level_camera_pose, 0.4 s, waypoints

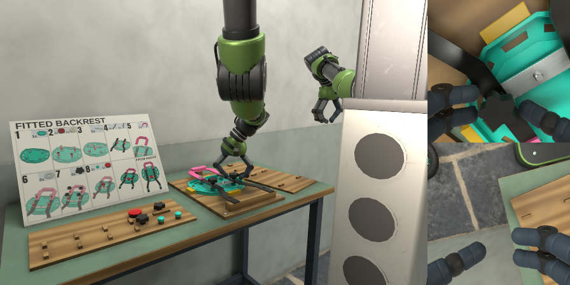R 429 124 1023, 0 100 0, -90 0 -44, 23, tips 0 -20 129, 12 20 131, -12 20 131. L 70 313 932, 0 100 0, -100 0 6, 36, tips 0 27 130, 12 -26 130, -12 -26 131. Base. Camera 355, 0 19 98, 100 0 0
R607531506500600500410500456023t500500500i500500500m500500500 L518578483500600500400500506036t500500500i500500500m500500500 B500500500

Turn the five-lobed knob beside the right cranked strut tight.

Rt500501500i500499500m500499500 L518578482500600500447500415036
